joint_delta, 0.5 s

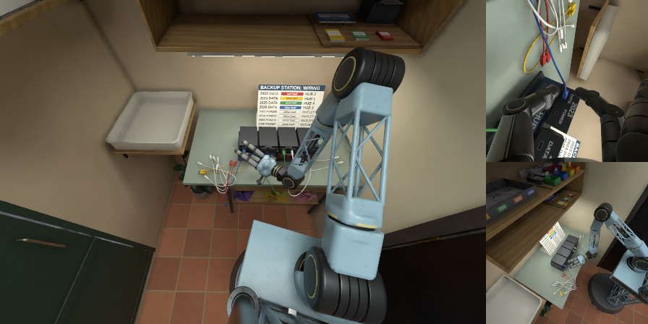R joints -5 54 11 137 -50 -72 -29, 532 350 115, 37 88 -30, -12 37 92, 29, tips 0 -27 176, 30 125 157, 0 25 178, -30 125 157. Torso joints 597. Base. Camera 8 223 896, 53 16 -83, 28 -96 0

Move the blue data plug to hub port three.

R346347495539842728300501t500500500m500500500 B500500500
